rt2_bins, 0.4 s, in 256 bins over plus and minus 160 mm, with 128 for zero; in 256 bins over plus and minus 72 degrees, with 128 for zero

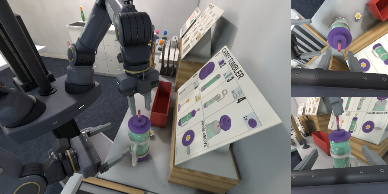R 531 -9 1005, 25 96 -14, 97 -26 0, 110. L 561 79 1089, 15 -7 -99, 41 91 0, 40. Base. Camera 744 -155 1388, -44 63 -64, 80 60 3

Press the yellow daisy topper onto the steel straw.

0 128 128 128 128 128 128 0 121 173 124 130 131 119 133 128 128 128
